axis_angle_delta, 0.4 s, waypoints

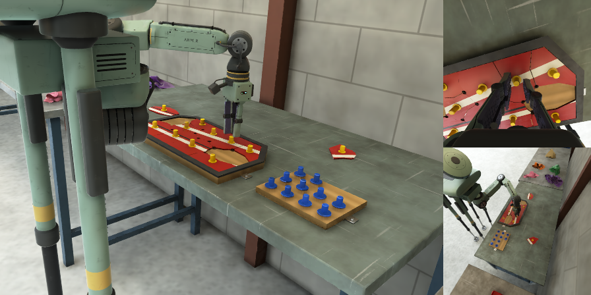R 636 75 65, 0 0 -100, -27 -96 0, 23. Base. Camera -132 -711 446, 63 68 -37, 75 -66 6

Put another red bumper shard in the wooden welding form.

position: 12.3 -9.9 1.6; rotation: 0.01 -0.01 -1.00 6.7; gripper: 3.4
base: 0.0 0.0 0.0
